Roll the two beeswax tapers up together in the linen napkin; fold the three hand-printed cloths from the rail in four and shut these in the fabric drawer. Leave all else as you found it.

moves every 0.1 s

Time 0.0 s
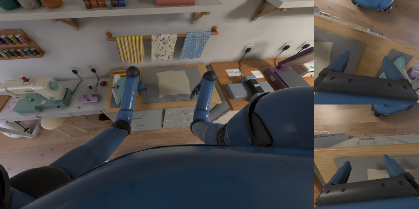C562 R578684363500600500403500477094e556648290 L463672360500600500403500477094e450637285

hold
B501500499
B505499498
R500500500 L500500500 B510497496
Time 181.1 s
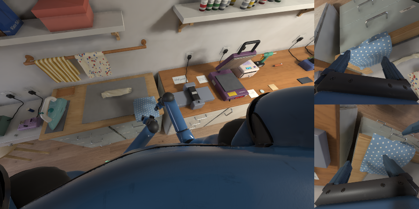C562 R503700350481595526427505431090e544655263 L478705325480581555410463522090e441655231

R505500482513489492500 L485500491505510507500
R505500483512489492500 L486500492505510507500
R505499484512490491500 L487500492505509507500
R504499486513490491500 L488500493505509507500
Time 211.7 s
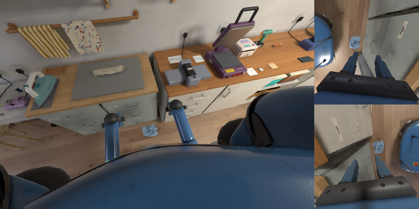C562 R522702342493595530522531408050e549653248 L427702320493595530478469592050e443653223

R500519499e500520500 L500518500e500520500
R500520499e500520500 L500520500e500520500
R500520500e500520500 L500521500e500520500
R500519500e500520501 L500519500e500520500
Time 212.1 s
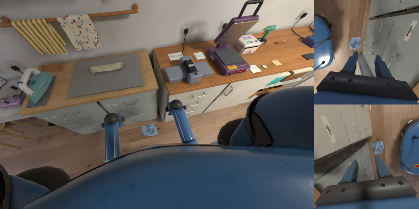C562 R522702342493595530522531408050e549655248 L427702320493595530478469592050e443655223

R500519500e500520500 L500518500e500520500
R500520500e500520500 L500520500e500520500
R500520500e500520500 L500521500e500520500
R500519500e500520500 L500519500e500520500
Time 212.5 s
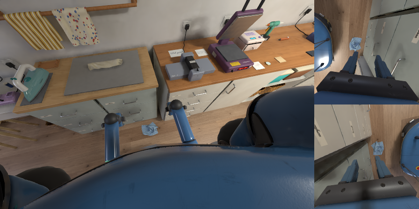C562 R522702342493595530522531408050e549653248 L427702320493595530478469592050e443653223

R500520500e500520500 L500520500e500520500
R500520500e500520500 L500520500e500520500
R500519500e500520500 L500518499e500520500
R500519500e500520500 L500519500e500520500
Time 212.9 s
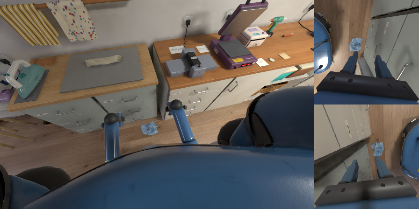C562 R522702342493595530522531408050e549653248 L427702319493595530478469592050e443653223

R500520500e500520500 L500521500e500520500
R500520500e500520500 L500520500e500520500
R500520500e500520500 L500520500e500520500
R500519500e500520500 L501519500e500520500
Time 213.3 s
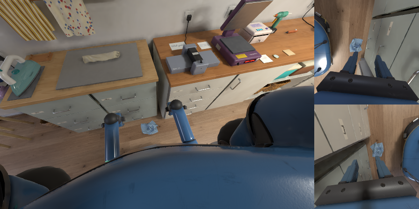C562 R522702342493595530522531408050e549653248 L427702320493595530478469592050e443653223

R500520500e500520500 L501520500e500520500
R500519500e500520500 L500519500e500520500
R500520500e500520500 L500520500e500520500
R500519500e500520500 L500519500e500520500
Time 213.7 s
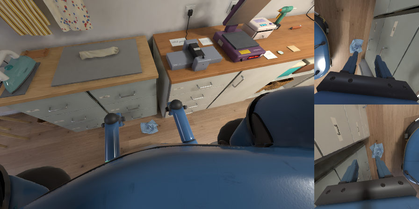C562 R522702342493595530522531408050e549655248 L427702320493595530478469592050e443655223

R500520500e500520500 L500520500e500520500
R500519500e500520500 L500519500e500520500
R500518500e500520500 L500518500e500520500
R500516500e500520500 L500516500e500520501
